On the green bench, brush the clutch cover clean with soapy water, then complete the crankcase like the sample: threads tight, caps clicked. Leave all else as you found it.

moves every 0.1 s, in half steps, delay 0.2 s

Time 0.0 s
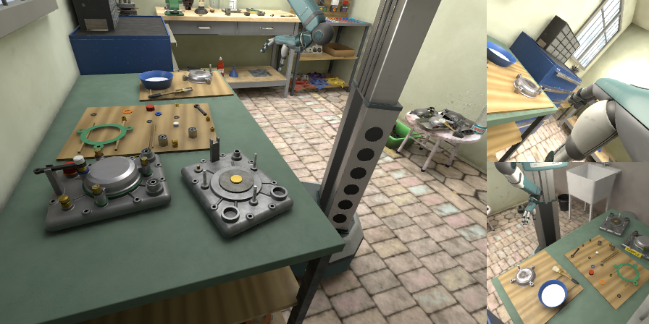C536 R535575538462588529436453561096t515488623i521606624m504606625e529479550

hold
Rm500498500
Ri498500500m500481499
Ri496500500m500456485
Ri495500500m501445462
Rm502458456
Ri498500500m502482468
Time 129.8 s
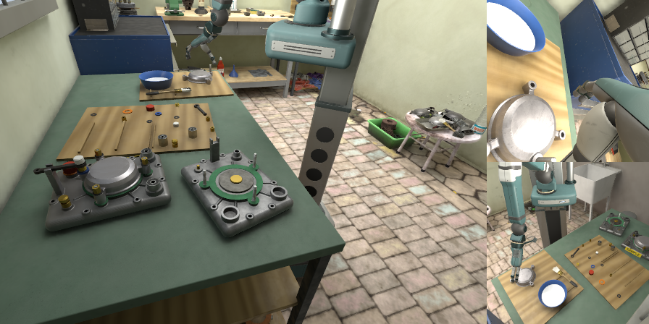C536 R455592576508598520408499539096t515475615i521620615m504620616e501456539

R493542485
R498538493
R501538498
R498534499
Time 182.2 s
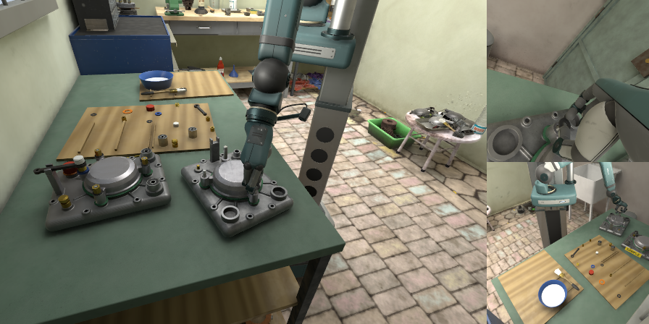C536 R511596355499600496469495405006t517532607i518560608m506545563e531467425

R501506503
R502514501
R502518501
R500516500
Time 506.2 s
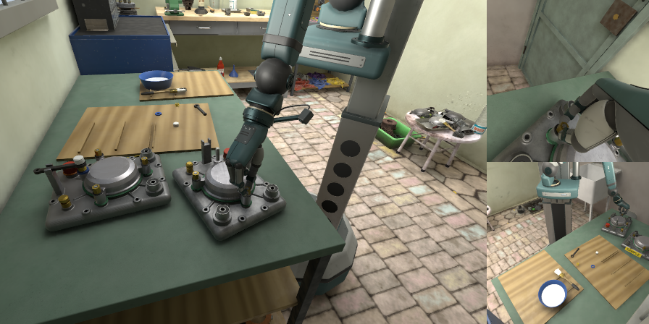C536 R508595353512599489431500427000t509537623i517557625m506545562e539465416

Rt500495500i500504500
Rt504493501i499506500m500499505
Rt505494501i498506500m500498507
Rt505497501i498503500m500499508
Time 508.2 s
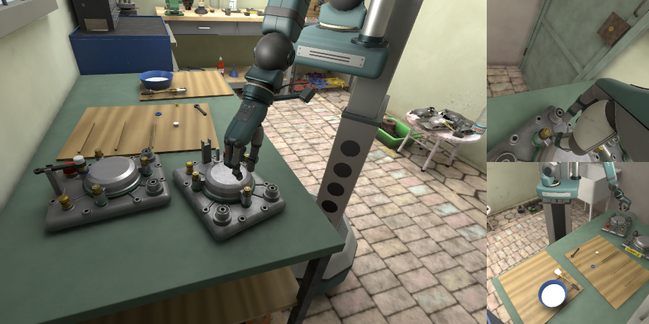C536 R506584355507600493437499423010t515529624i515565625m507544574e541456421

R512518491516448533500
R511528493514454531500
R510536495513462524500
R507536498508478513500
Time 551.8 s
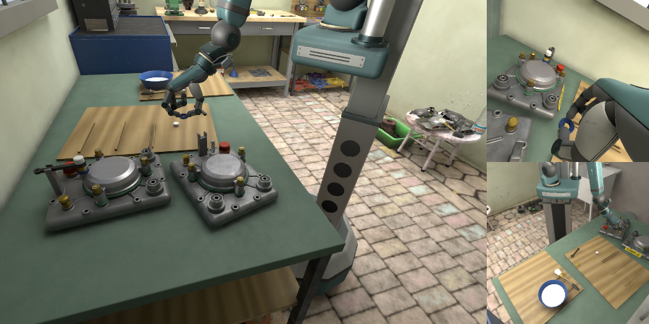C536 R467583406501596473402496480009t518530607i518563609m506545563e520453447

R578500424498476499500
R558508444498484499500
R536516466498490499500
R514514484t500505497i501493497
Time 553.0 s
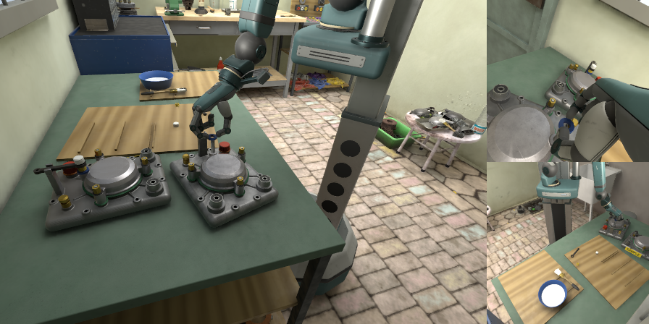C536 R486587388507596473408496462009t518530607i518563609m506545565e528454435

R502510501
R500506500
R500504500
hold
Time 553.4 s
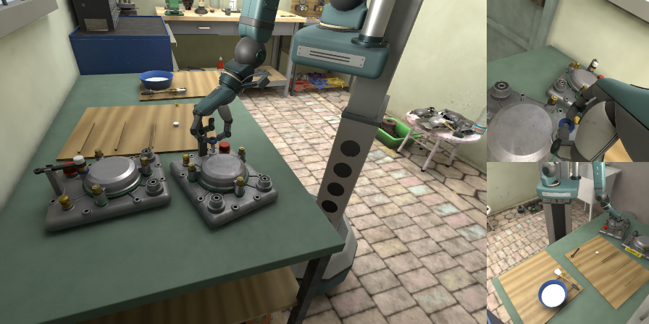C536 R486589388507596473408496461009t519530606i518563609m506545565e527456434

Rt499503498
Rt499502498
R500502500
R498506499
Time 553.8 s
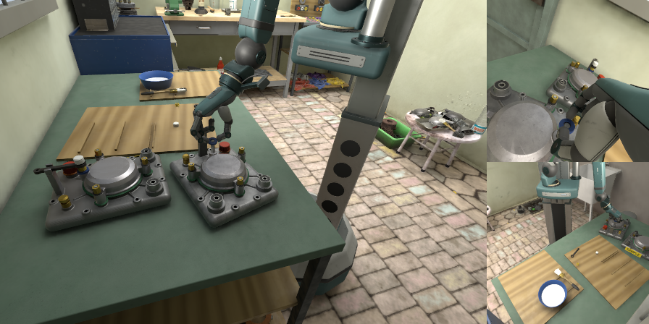C536 R486589388507596473408496462009t518530607i518563609m506545565e527457434

R498512499
R498516499
R500522500t499503498
R500522500
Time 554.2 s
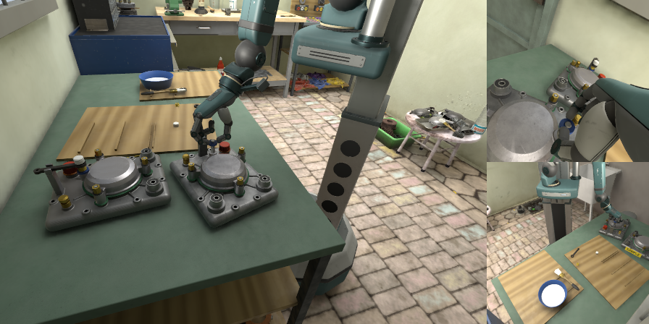C536 R486591388507596473408496462009t518530607i518563609m506545565e526458433

R500522500m500500499
R500520500t500502498
R500516500
Rm500500501
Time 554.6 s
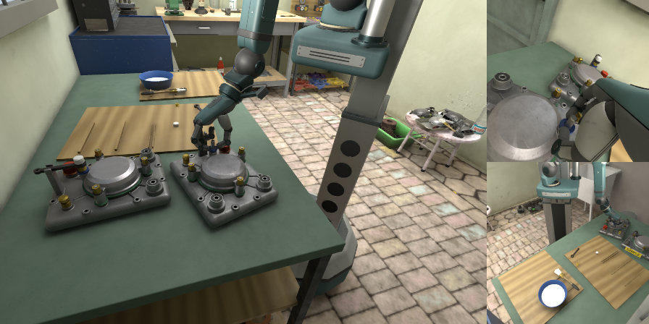C536 R486595388507596473408496462009t518530607i518563609m506545564e524461432

Rt499502498
Rt499503498
Rt499502498
Rt499502499i500497499
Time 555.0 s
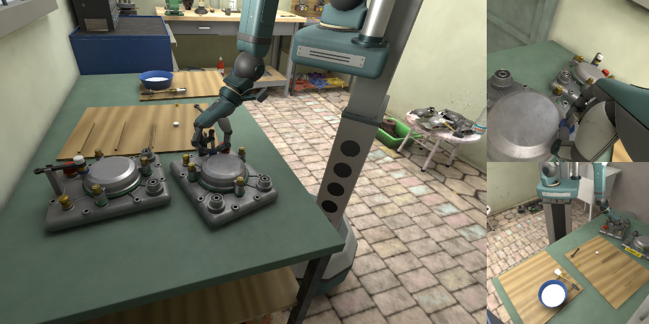C536 R486597388507596473408496462009t518530607i518562609m506545565e523463431

Rt500501500i500499500
Rt500499500i500501500
Rt500496500i500503500
Rt500494500i500506500
Rt499494500i499508499m500499504
R500500500t499497500i499505499m500500506
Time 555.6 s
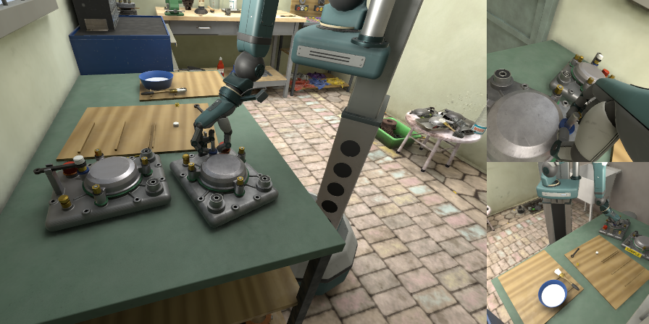C536 R486597388507596473408496462012t518527607i518564609m506545565e523463431

Rm500499507
R500498500m500500505
R500490500
R499478502m500500502
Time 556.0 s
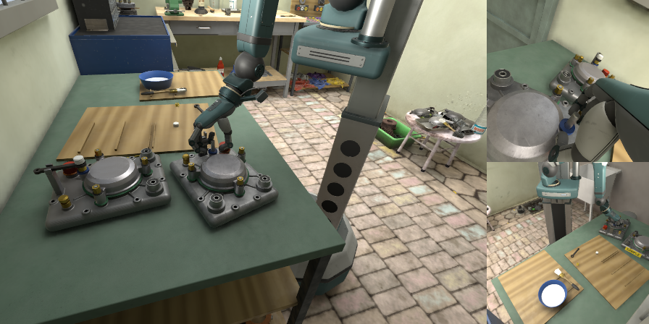C536 R486597388507596473408496462019t517523607i517570608m506544572e523463431

R496468511500502500500
R493462519500504500500
R492468523501504498500
R491478520500504500500
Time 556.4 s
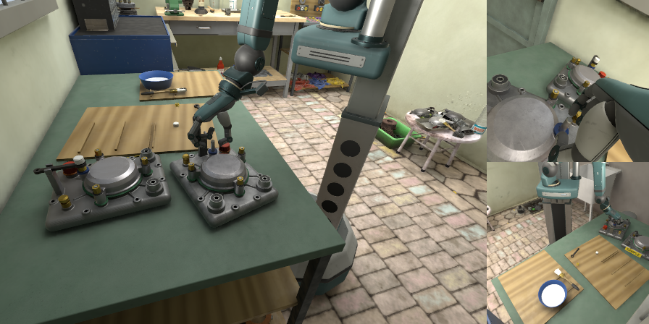C536 R485592389506596473407496462019t517523607i517570608m506544574e525460433

hold
hold
R500500500
hold
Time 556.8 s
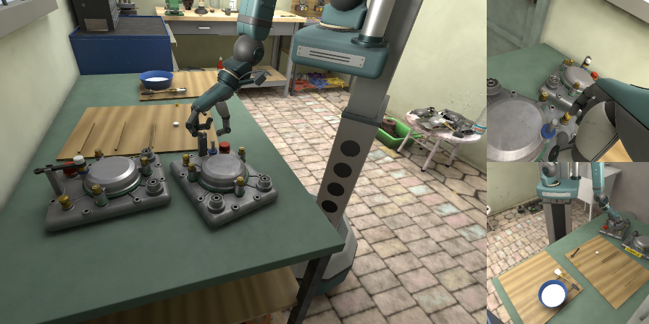C536 R484588392506596473407496465019t517523607i517570608m506544574e526455436

R499496502t500505500i500496500
R496484505501502498500t500503499i500498499
R491474514501504498500t500504500i500496500
R472476541500510500500t500501499i500498499
R453486570500518500500t500501500i500498500
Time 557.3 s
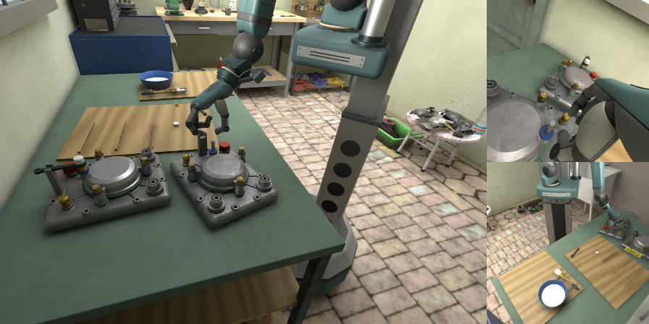C536 R483586393506596473406497465014t517526606i517568607m506544574e526454437

R441494587501524498500t500500499i500498499
R437498592501524498500t500499500i500500501
R436500594503524499500t500502500i500498500m500500499
R434500595502526501500t500500501i500500501m499500500
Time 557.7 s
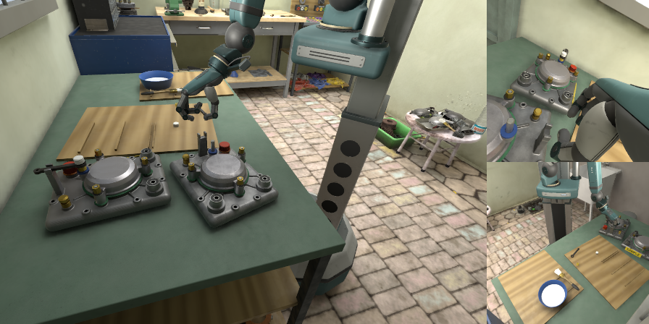C536 R474584407503596473402497478012t517528606i518566607m506543574e524451444

R433500597500526500500
R437500598501524498500i500501500m500500501
R443500600503524499500
R448500604502524501500
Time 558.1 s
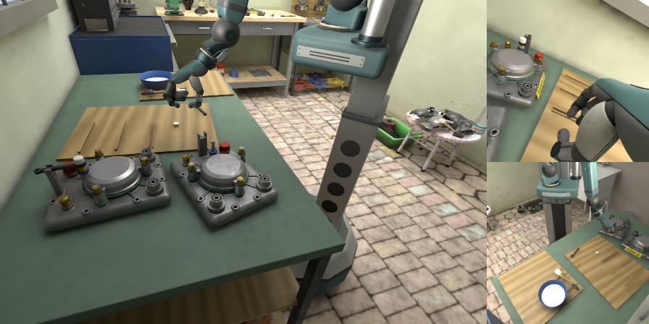C536 R461584425499596473400498496012t517528607i518565608m506543574e518452454

R459500608500524500500
R468500612500524500500
R476498615501524498500
R480498616501524498500
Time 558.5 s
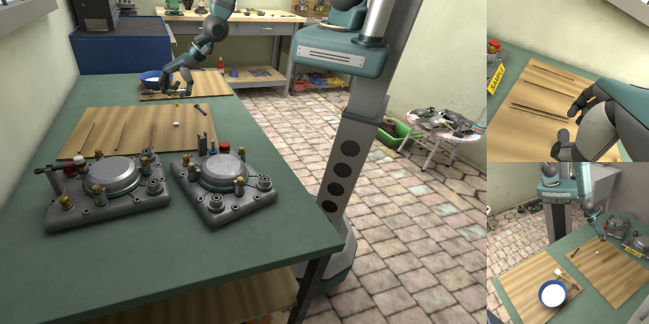C536 R451584446495596474401499513012t517528607i518566608m506543574e514452465

R481500617500524500500
R481500617500524500500
R482500615501524498500
R483506613501524498500
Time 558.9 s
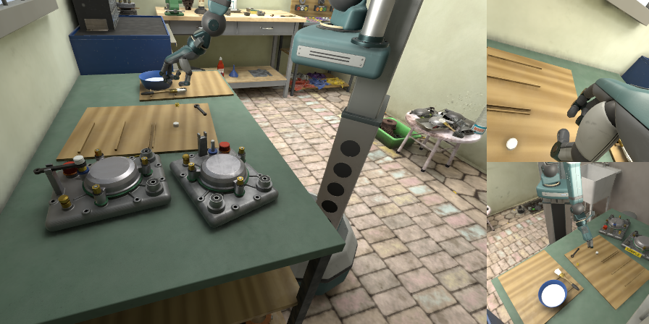C536 R447584469491596475405499530012t517528607i518566608m506543574e513452476

R485528601500520500500
R489552583500516500500
R492576552502510501500
R497586526
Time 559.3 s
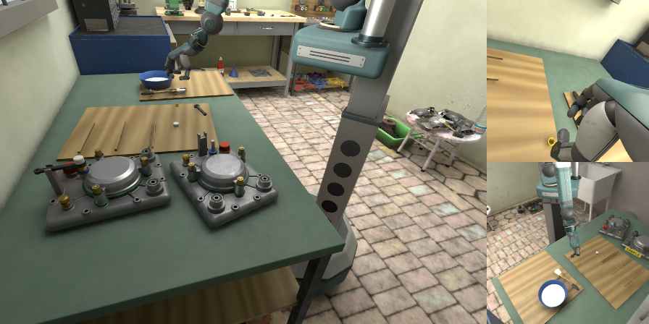C536 R443587490489597477411500545012t517528607i518566608m506543574e511455487

R501576509
R502552505500500500500
R501526503
hold
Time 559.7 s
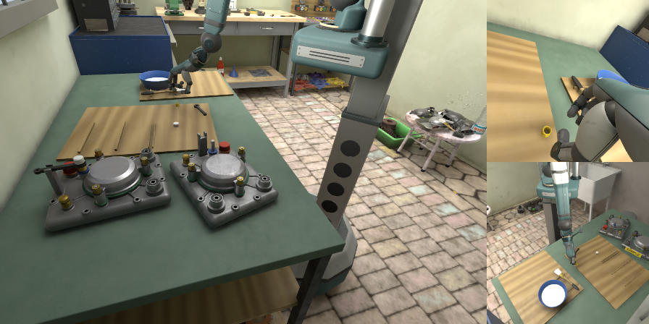C536 R443603495488597477412500547012t517528607i518566608m506543575e503468492

hold
hold
R497508490500498500500
R493520483500496500500
R491532478500496500500
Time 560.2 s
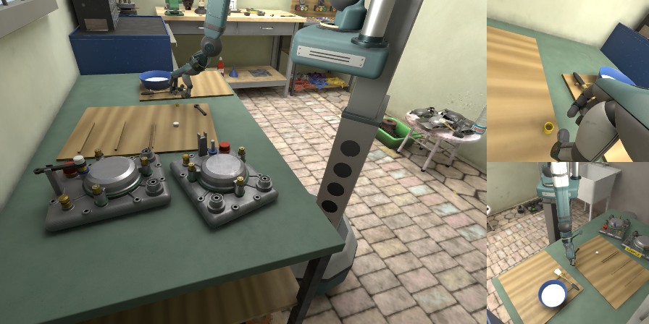C536 R443605495488597477412500547012t517528607i518566608m506543575e502471492

R492534480500496500500
R497530486
R498524495
hold
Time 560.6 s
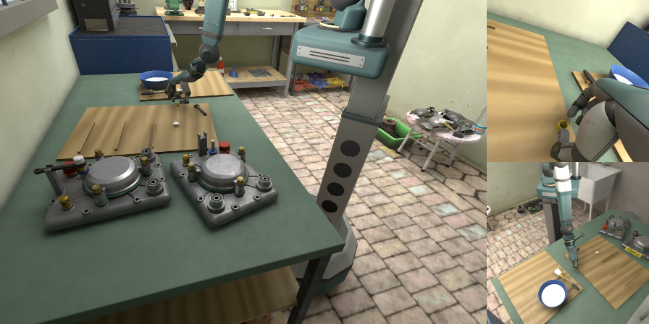C536 R441611491489597477411500545012t517528607i518566608m506543575e499476490

hold
hold
Rt500505500i500495500
hold
Ri501495500
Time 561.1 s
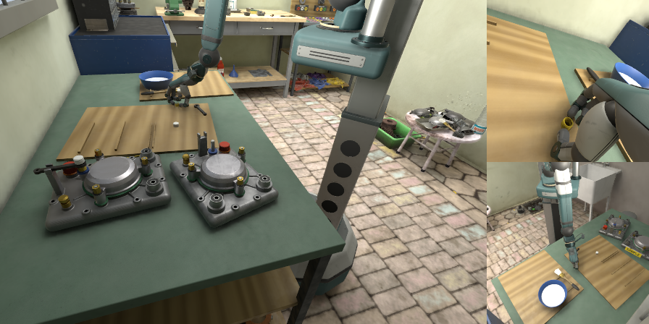C536 R441613491489597477411500545012t517528607i518566608m506543574e498479490

Ri501495500
Rt501501500i501495500
Rt501499500i500499500
Rt500500499i500499499m500500499
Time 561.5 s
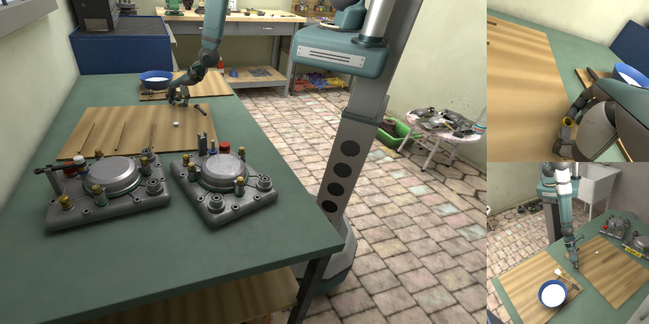C536 R441613491489597477411500545005t517532607i518560608m506543574e498479490

Rt500503498i500497498m500500497
Rt500503498
R500488500t500504498i500496498m500500497
R500476500i501495498m500500497
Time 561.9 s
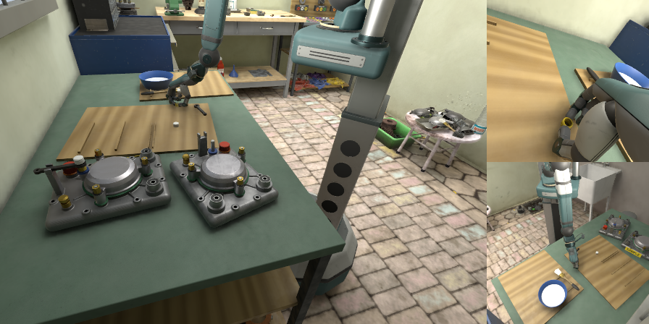C536 R441613491489597477411500545004t518532606i518559608m506544573e498479490

R500468500m500500497
R500470500m500500497
R500480500m500500497
hold
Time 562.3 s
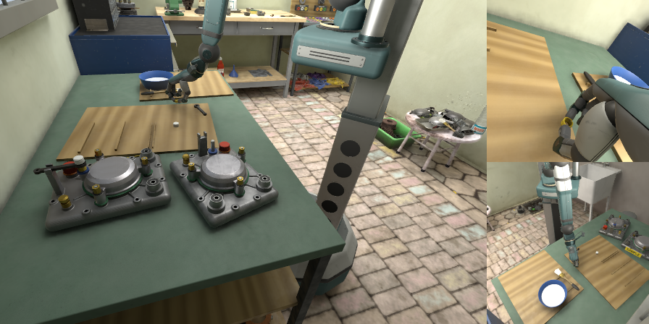C536 R441609491489597477411500545003t518533606i518559608m506544569e500475490

Rm500500497
hold
R500498500t500504498i501494497m500500497
R500484500t500506497i501492496m500501498
R500462500
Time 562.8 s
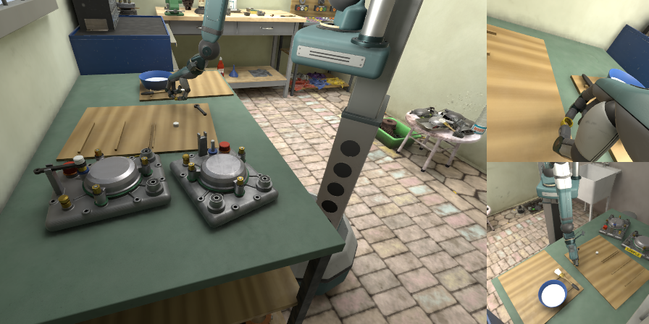C536 R441607491489597477411500545003t518533606i518559608m506544565e500473490

R500432500m500501499
R502408494500498500500
R504404476500494500500
R509418452500490500500
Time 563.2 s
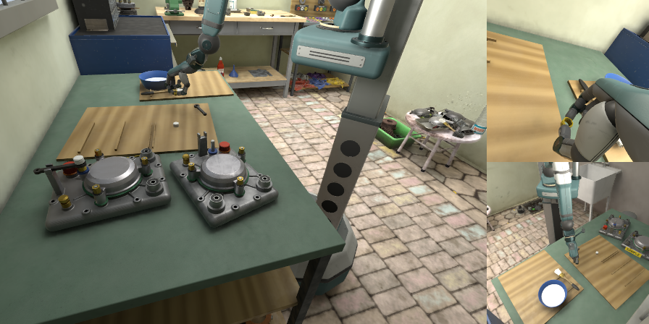C536 R441600491489597477411500545004t518533606i518559608m506545563e504467489

R515452423500484500500
R519482399500480500500
R524498387500476500500
R522500385500476500500
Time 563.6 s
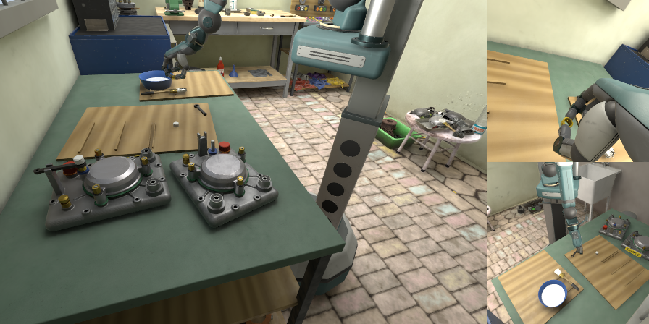C536 R443583482490597476408500539004t518533606i518559608m506545563e512453484

R522500385498476499500
R522500385498476499500
R524500385500476500500
R528500387500474500500
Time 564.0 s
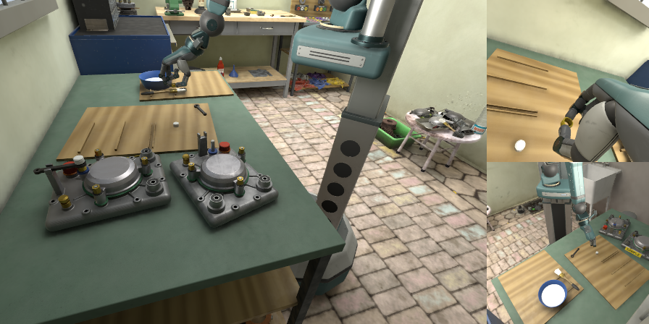C536 R447583459494597475403500522004t518533606i518559608m506545563e513452473

R536500390500476500500
R546500391498476499500
R556498397498476499500
R563498402500476500500
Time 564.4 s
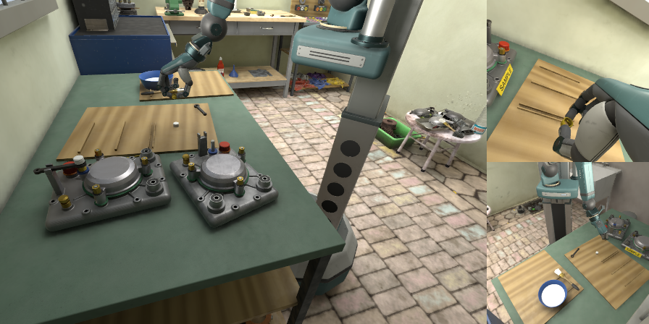C536 R453583437499597475400500505004t518533606i518559608m506545563e515452462

R569500404500474500500
R569500404500474500500
R569500404498476499500
R569500404498476499500
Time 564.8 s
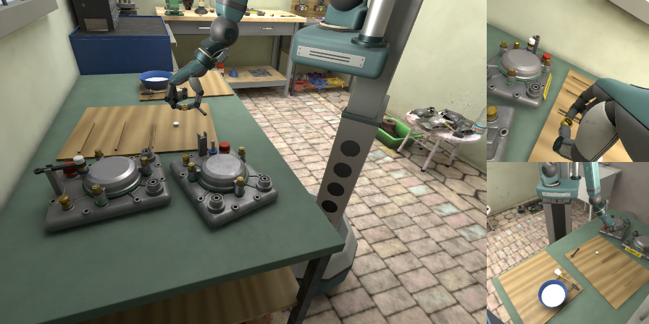C536 R465583417503597475401500487004t518533606i518559608m506545563e520451451

R570500406498474499500
R565502413500476500500
R548510437500484500500
R529518461498490499500
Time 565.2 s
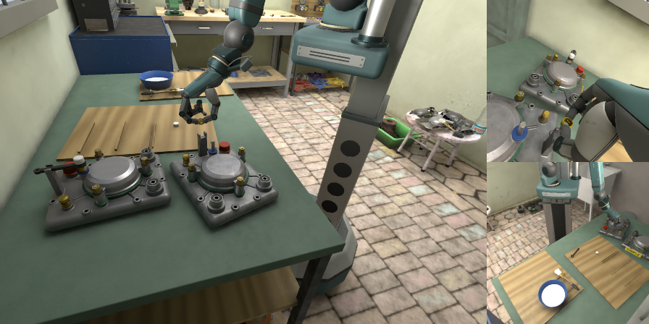C536 R479583398508597476405500470004t518533606i518559608m506545563e526451441

R512514483
hold
Ri502491495
hold
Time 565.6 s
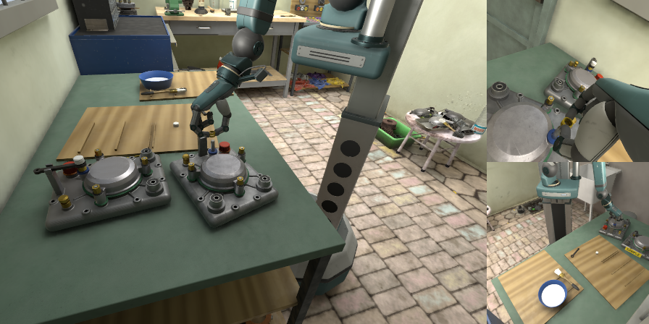C536 R485586389510597476408500462004t518533606i518559608m506545563e528453436

R500502500
R501508498501500498500
R501514498
R500514500
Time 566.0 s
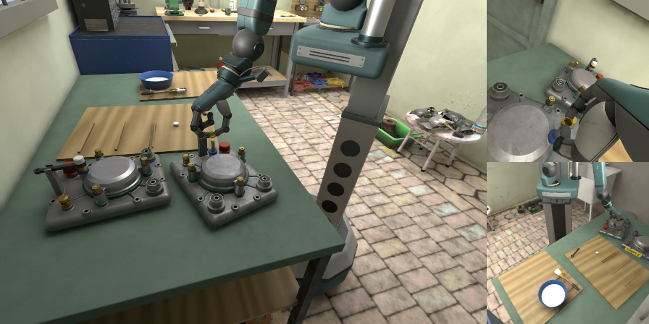C536 R486586389510597476408500462004t518533606i519559608m506545563e528453436

R500512500
R500510500
R500508500
hold
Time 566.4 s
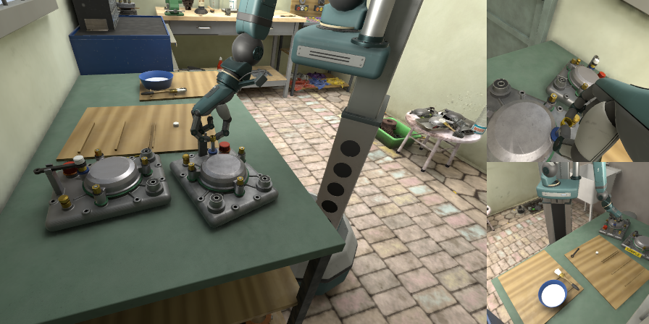C536 R486589388510597476408501462004t518533606i519559608m506545563e527455434

hold
hold
R500506500
R500514500
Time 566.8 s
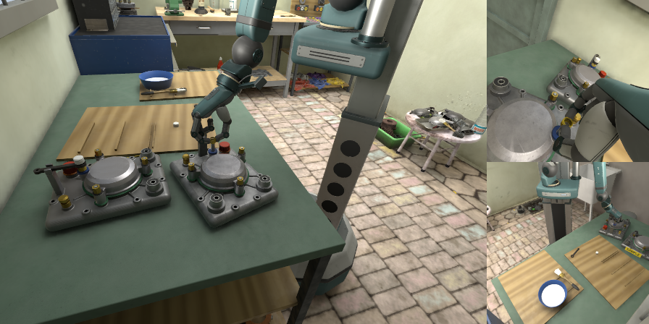C536 R486590388510597476408501462004t518533606i519559608m506545563e527456434

R500522500
R500524500
R500522500
R500518500
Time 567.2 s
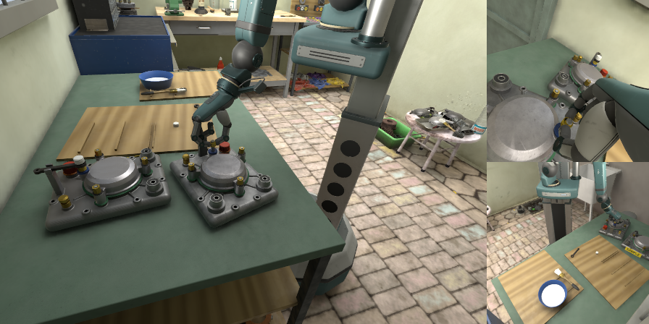C536 R486593388510597476408501462004t518533606i519559608m506545563e526458433

R500512500
hold
hold
Rt500504498i501493496
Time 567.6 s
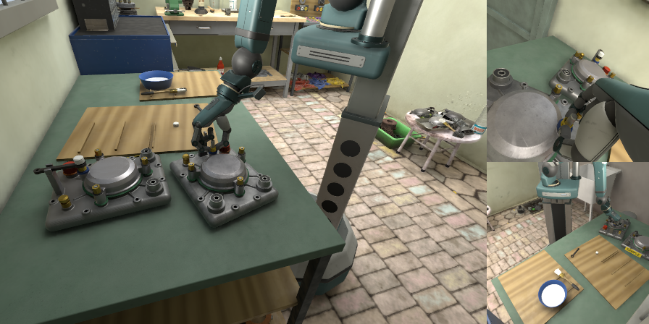C536 R486596388510597476408500462004t518533606i519559608m506545563e524461432

Rt500501500i500498499
Rt500499500i500501500
Rt500496501i500503500
Rt500494501i500505500
